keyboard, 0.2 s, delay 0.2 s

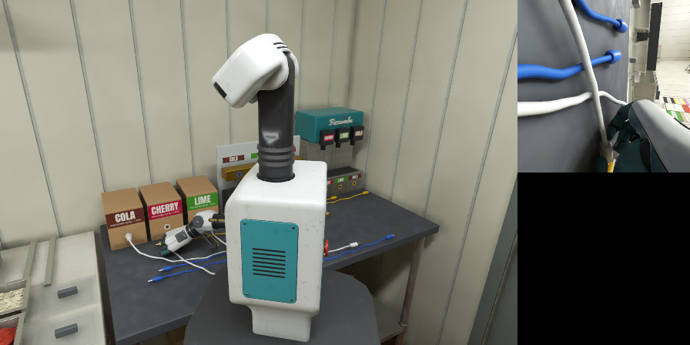R -356 751 1120, -52 69 51, -69 0 -72, 11, tips 17 28 106, 18 66 108, 6 44 74, -10 40 66, -21 39 60. Base. Camera 753, 0 35 94, 100 0 0

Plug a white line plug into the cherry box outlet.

> x8 thumb 0 -1 0 index 1 -2 0
